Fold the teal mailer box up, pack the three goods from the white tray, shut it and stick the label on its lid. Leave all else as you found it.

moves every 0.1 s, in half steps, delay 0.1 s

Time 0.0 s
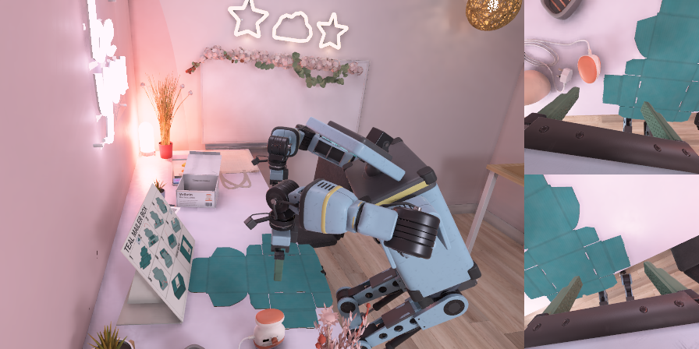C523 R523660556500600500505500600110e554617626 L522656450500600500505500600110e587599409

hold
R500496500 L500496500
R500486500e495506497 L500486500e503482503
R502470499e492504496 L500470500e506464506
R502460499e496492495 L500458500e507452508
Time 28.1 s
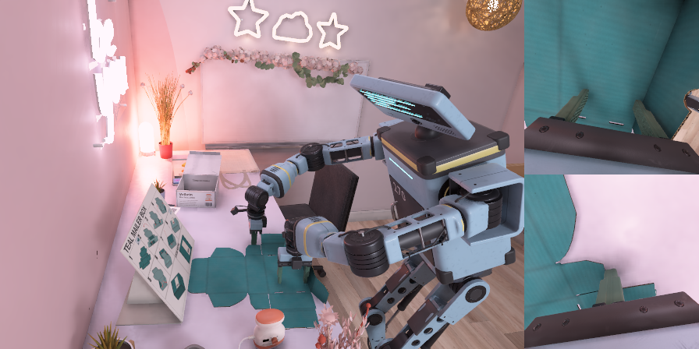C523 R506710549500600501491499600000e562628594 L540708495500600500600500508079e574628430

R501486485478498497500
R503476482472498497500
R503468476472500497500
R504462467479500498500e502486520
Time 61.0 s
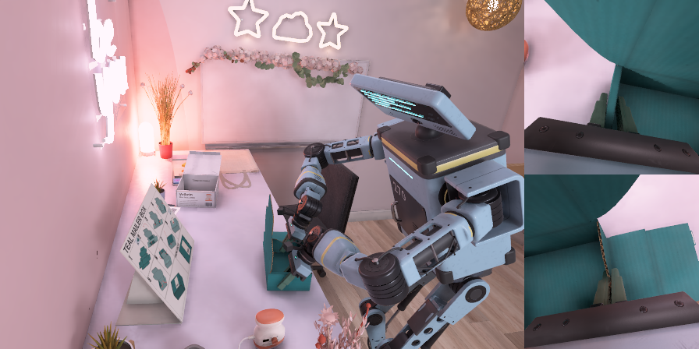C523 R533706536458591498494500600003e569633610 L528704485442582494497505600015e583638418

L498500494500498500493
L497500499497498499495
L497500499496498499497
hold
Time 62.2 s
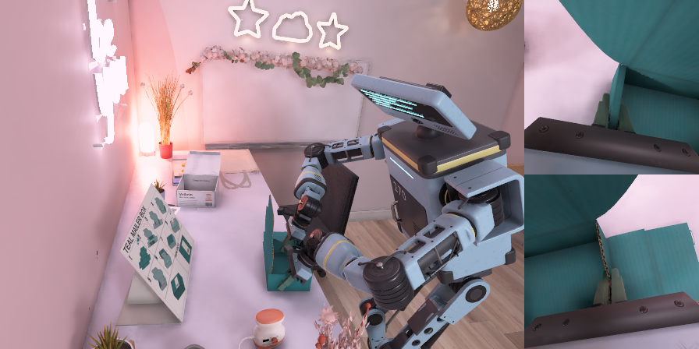C523 R533706536458591498495500600003e569633610 L528705484443582497497501600010e584639416

hold
hold
hold
hold
R496502499500500500500
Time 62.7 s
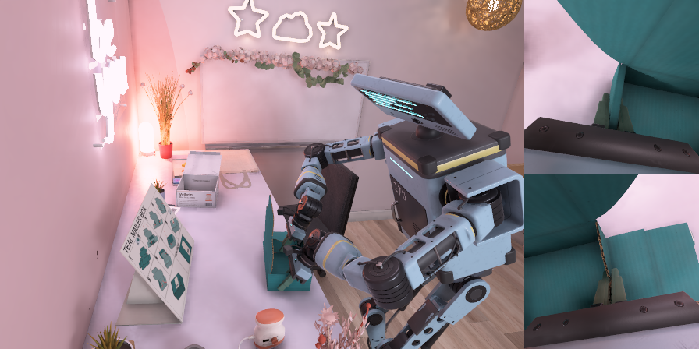C523 R533706536458591498495500600003e569633610 L528706484444583497497502600010e584639416

hold
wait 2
R497502499500500500523
hold
hold
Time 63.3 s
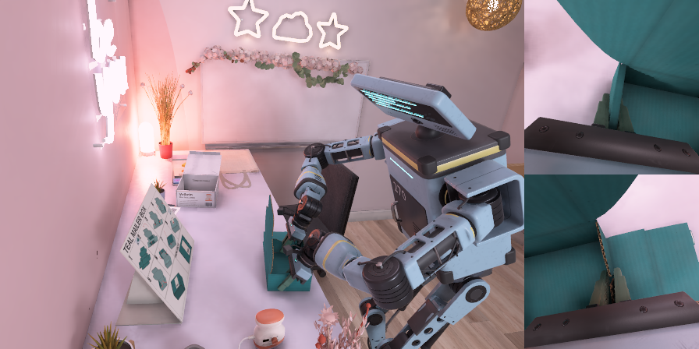C523 R533706536458591498495500600018e569633610 L528706484444583497497502600010e584639416

R496502501
R503492501 L497526497
R520464502 L497516497
R535432505499500503500 L497510497
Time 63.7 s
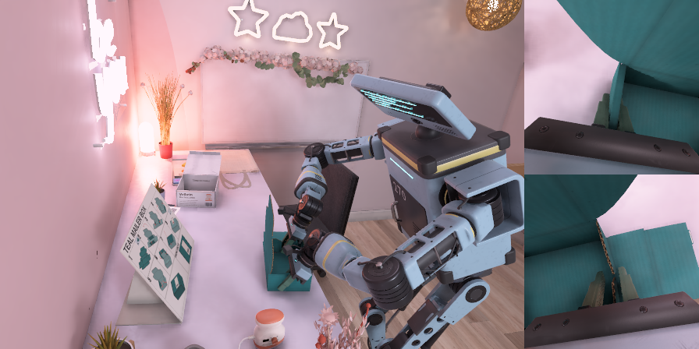C523 R534705536458591498495500600026e569633610 L528706484444583497497502600010e584639416

R541410516499502509500e502460533 L497508499
R529414537500502513491
R495446571500502513500
R471488600500502513491
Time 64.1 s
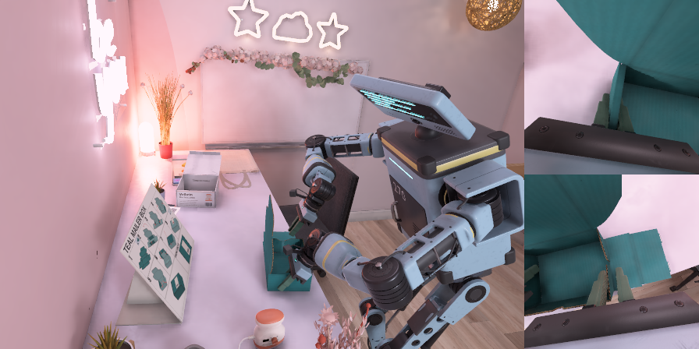C523 R541687542451587497495501600017e570626617 L528706484444583497498502600010e584639416

R466522612500502515500e562488587
R473542612500502513495e567494577
R478552608501502508500e566498567
R479560593e553502548
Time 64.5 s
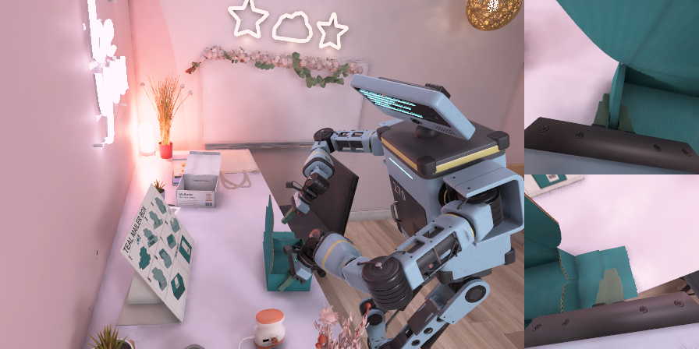C523 R535692565443582498497500600000e583623635 L528706484444583497498502600010e584639416

R479562559
R481550527
R492530507
hold
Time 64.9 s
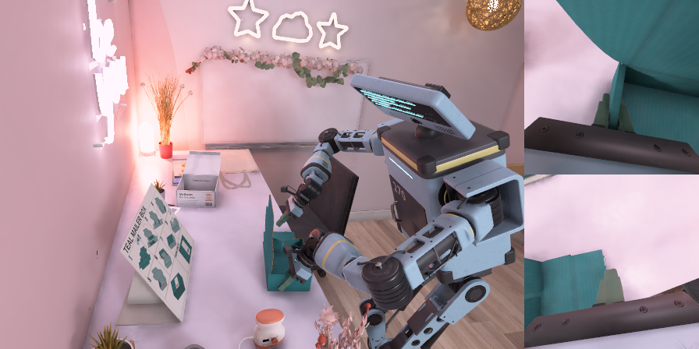C523 R531703576443582498497500600000e590625641 L528705484444583497498502600010e584639416

hold
hold
hold
R492518502500496500500
R489532506500494500500
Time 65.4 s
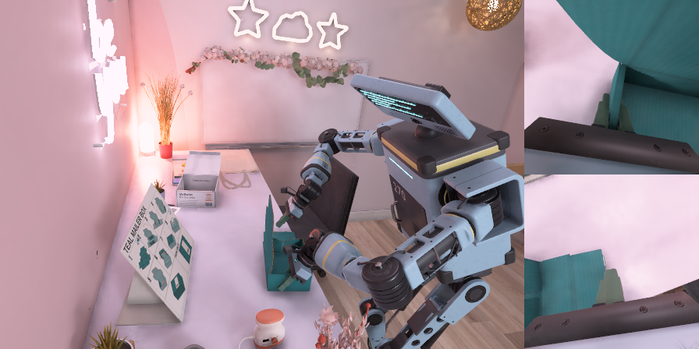C523 R531704576443582498497500600000e590625641 L528705484444583497498502600010e584639416

R493530504500494500500
R497520499
R498510494
R499508490
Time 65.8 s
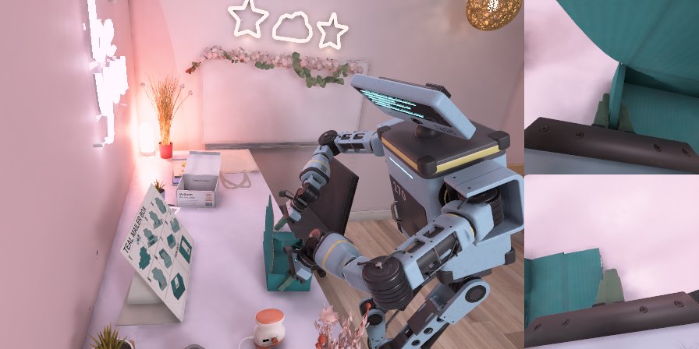C523 R529708577442582496494500600000e590627640 L528705484444583497498502600010e584639416

R501508483
R500506479
R500502481493500498500
R500496485489498499500
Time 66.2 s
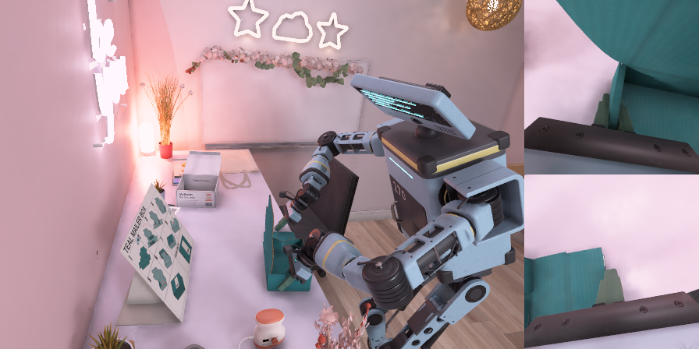C523 R530708575443582497494500600000e589628639 L528705484444583497498502600010e584639416

R499484490479498498500e514484517
R500472487468498498500
R500468485455498498500
R501472485446498496500
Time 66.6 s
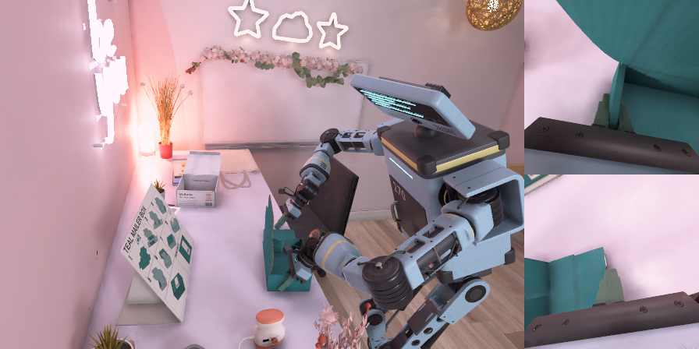C523 R529704574443581483494517598000e592625643 L528705484444583497497502600010e584639416

R501476483451498497500 L498510501
R502476479460498498500
R502476479461500498500
R503478476461500498500
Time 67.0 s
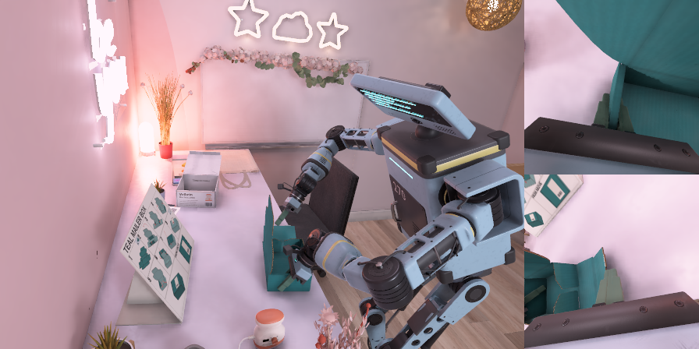C523 R529699572445572458495548588000e600623649 L528705484444583497497502600010e584639416

R503478463453498498500
R504478453448498496500
R503498457461498496500
R504522465
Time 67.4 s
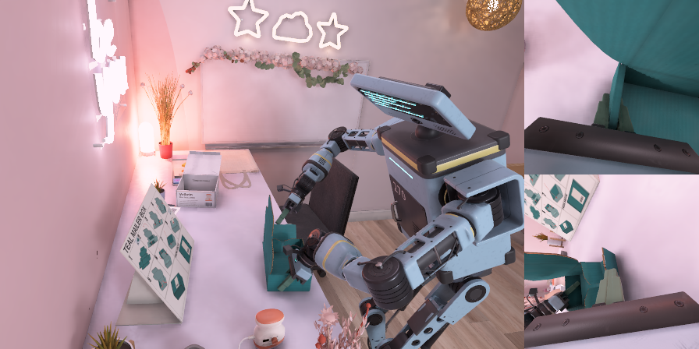C523 R530694565446555437496573568000e603625650 L528705484444583497497502600010e584639416

R503548476502500499500
R498544482511500501514
R502508479506500500500
R501466470496500499540
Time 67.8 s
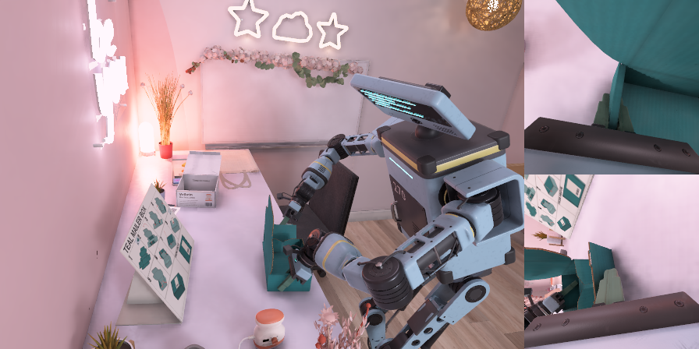C523 R530701560446556437496573569006e603633647 L528705484444583496497502600010e584639416

R502458461491498499532
R503468457491498499532e487500492
R504478448e484514484
R504486442500500500500e483524478
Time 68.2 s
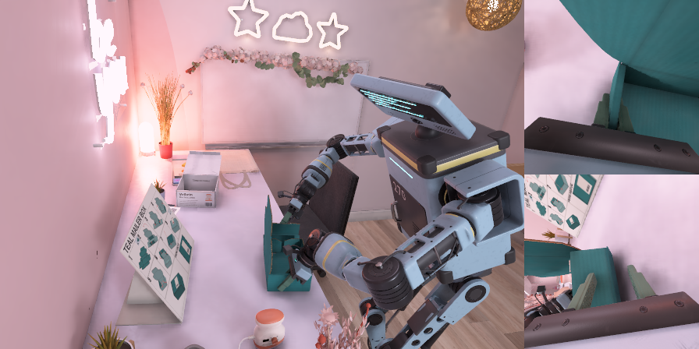C523 R530694553446553434496576565059e601633646 L528705484444583497497502600010e584639416

R505494437506500500500e474528471 L498510501497498503500
R503500438515500501490
R494506443528500502500
R485510454538500500495
